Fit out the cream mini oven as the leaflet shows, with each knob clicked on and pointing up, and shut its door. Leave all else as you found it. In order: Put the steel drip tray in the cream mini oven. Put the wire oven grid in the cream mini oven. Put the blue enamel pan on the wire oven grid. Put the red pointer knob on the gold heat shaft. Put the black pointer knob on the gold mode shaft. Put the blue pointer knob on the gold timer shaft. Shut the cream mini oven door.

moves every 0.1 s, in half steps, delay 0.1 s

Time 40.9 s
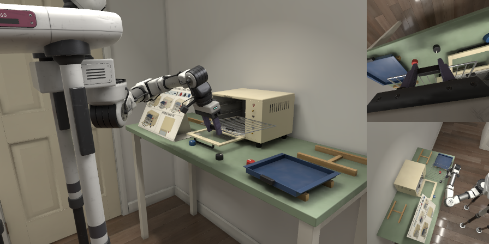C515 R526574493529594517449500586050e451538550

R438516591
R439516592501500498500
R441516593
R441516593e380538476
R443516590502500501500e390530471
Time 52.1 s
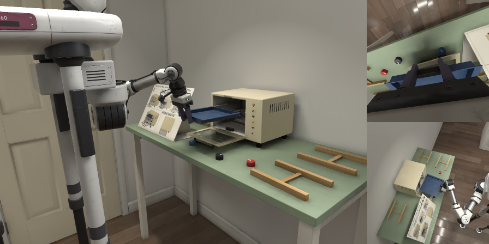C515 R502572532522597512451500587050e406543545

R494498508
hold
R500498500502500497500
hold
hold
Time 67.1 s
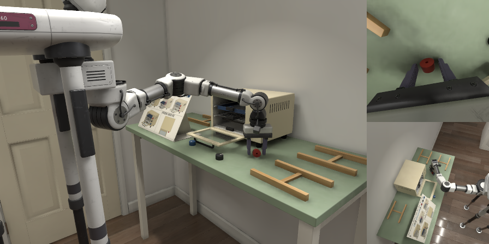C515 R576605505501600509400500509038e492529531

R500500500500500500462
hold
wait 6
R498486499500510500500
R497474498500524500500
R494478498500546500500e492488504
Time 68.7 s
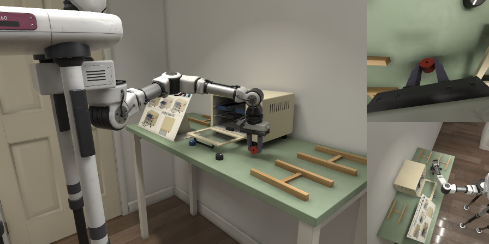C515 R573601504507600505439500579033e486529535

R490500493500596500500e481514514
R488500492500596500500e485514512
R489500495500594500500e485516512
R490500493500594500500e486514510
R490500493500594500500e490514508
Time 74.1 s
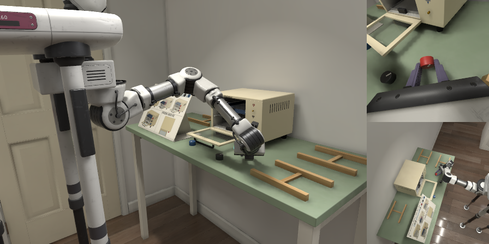C515 R565599500517556581598500480032e504520516

R516420552488548485500e386446585
R517422564485558483500e351490613
R516424573482562483500e320520621
R517426576481560482500e316522594
R514430569478552483500
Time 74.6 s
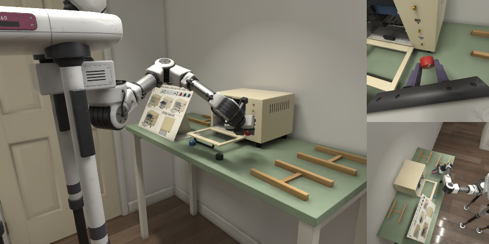C515 R569579515557561556578483440032e467516541

R511438560477544485500
R508452546479532488500
R506466530482520491500
R505482515489510495500
hold
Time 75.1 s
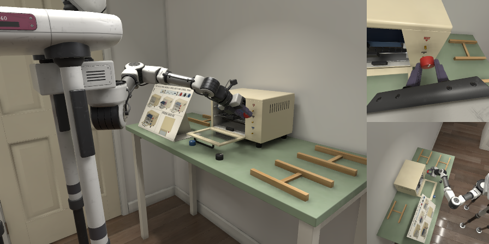C515 R572566527575561525555464424032e444517546

R502500501
hold
R502500501
R510496507495498497500
R519494510492498494500
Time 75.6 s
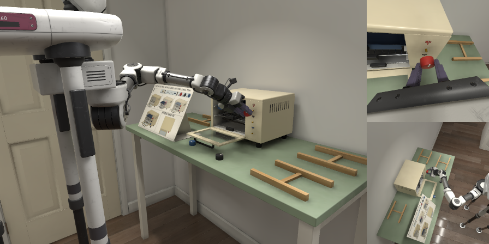C515 R573566528576561524554462425032e444518547

R521494512493500496500
R515496510498500496500
R511498509
R511500509
R512500510
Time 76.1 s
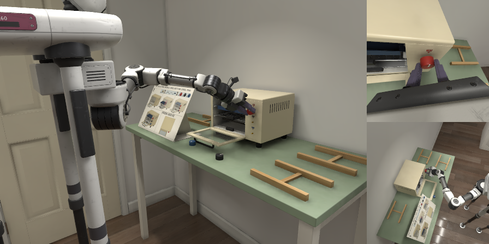C515 R577565530577559522553458426032e446520547

R512500510
R511500509
R512500510
R512500510
hold
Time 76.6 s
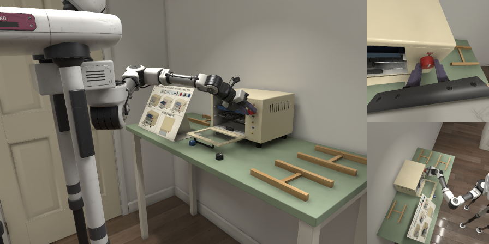C515 R578565531577560521553458426032e447520547

R506500506
R501500503
R497500501
R495500497
hold
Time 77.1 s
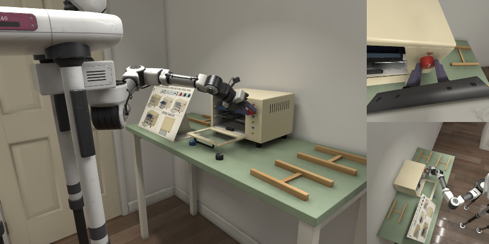C515 R578565531578559522553458426032e447520547

hold
R495500497499500502520
hold
hold
hold
R496498499
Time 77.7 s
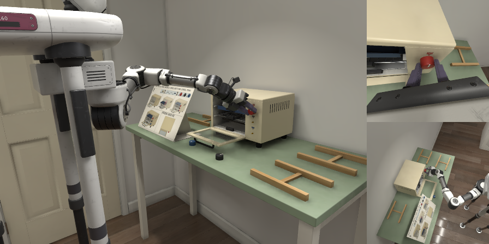C515 R577565530577560522553458426045e446520547

hold
R497500498
R483500486
R463502473499500502512e475486498
R442518457490500515500
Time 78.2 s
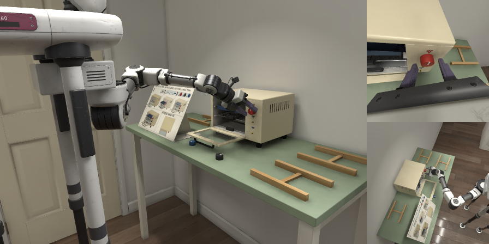C515 R575565529577560522553458427052e444519547

R427536447479500532500e478488497
R424552448470500550500e496506502
R429562451464502562500e522512503
R441560459459504569500e548512500
R448556463458506571500e563518499
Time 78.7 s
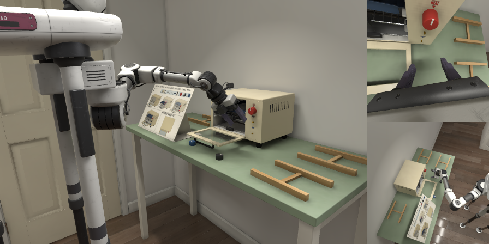C515 R556576517548587505568466435064e445519547

R452552468458506571500e573528498
R455552470458504571500e580534495
R457548471461504566500
R458544472469504558500
R467536478476504544500
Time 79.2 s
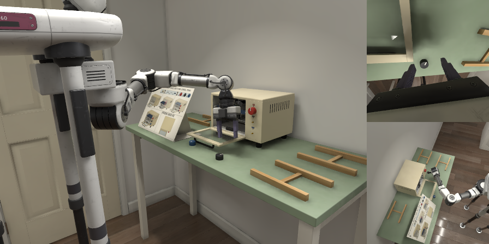C515 R544589509490595471579490440064e463528546

R477526485485502531500e536522493
R487512491492500516500
hold
hold
hold
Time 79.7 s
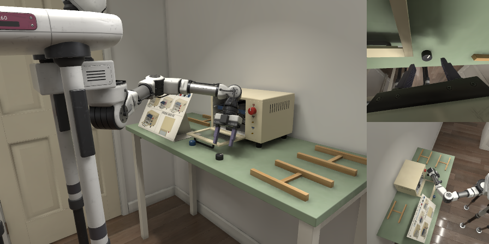C515 R540594507472588463580500440064e467531545

R493518493500502500490
R486534486500504500500
R483544482
R483542482500502500500e495518504
R485538483e496510502
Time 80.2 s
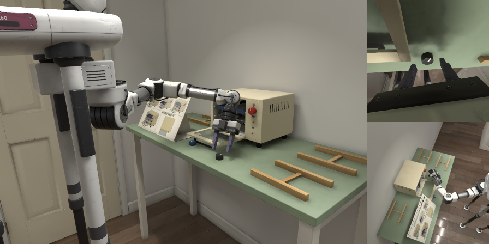C515 R536602503471588463578500438054e466536546

R489530488e496510502
R494518494
hold
hold
R500500500500500500460
R500500500500500500460
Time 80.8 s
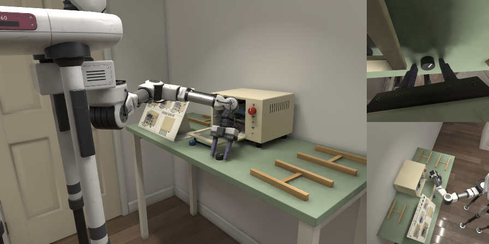C515 R535606502471588463578500438054e466537546

R500500500500500500460
R500500500500500500460
R500500500500500500466
hold
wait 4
R500478500
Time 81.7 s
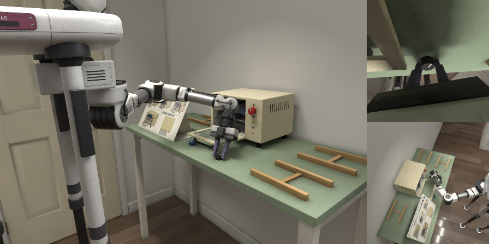C515 R535606502471588463578500438033e466537546

R503454499502500494500
R512448503506500473500e462464506
R522458507511500450500
R532468514516498436500
R539474516515496431500e406496515
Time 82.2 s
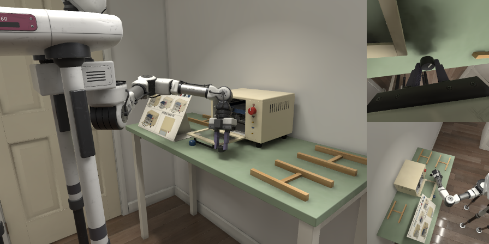C515 R539595503499595470575481437033e453531548

R546476521516492429500
R552474527519490428500
R556472535520486429500
R561470542522484431500
R563470549524478434500
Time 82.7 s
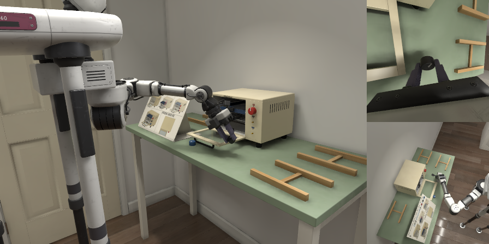C515 R553588510559580488558448438033e434536550

R567466554526474436500
R570464558527470441500
R566468560526468450500
R554474552523470462500
R540482538515476474500
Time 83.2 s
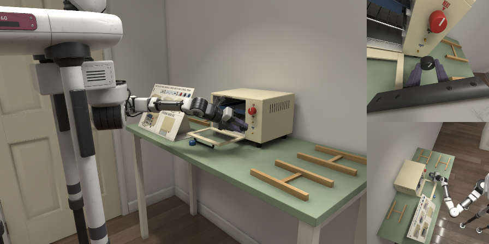C515 R570579524588543520545436437033e435559550

R519492522509486487500
hold
R501502503501498498500
hold
hold
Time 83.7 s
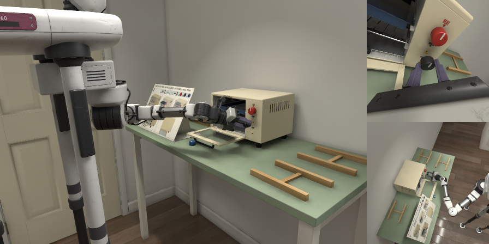C515 R572578527589536527545436438033e437564549

hold
R500500500
R507500504
R518498512498502499500
R523496515
R518496512
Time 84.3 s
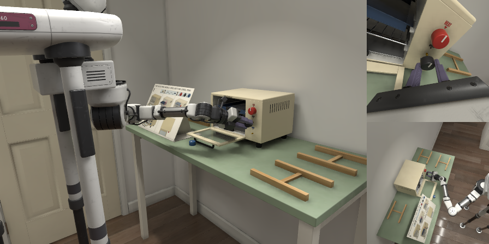C515 R575578529590536526544435438033e439564549

R513498509
R513500509
R512500510
R511500509
R512500508
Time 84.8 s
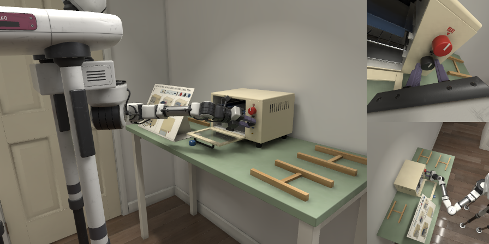C515 R578578531590536526544435438033e441563549

R512500510
R514500512
hold
R509500508
R503500502
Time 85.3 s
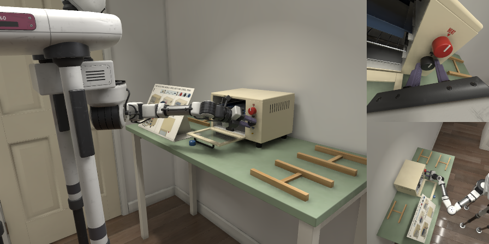C515 R579578531590537525544435438033e442562549

R500500500
R495500497
R495500497
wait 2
R493500496500500500519
hold
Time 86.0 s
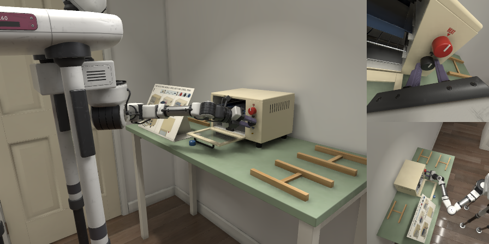C515 R579578531590536526544435438033e442563549

hold
hold
hold
hold
R490500493
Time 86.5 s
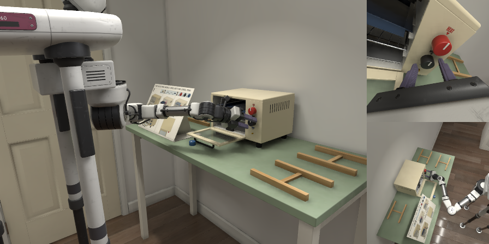C515 R578578531590536526544435438052e441563549

R469500477
R445500471492488509512
R427502476478468522500
R416504485467448531500
R415508494461436534500
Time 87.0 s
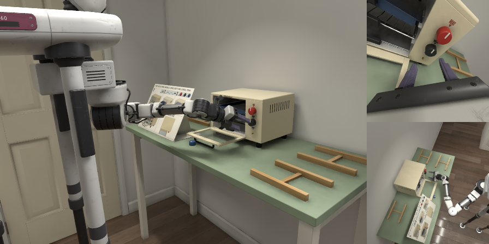C515 R563578526578551537563435457064e440561549

R419510499457430529500
R422510501456426523500
R427512502456424516500e540466500
R432512505457422510500e520426506
R434512509459420504500e500412507
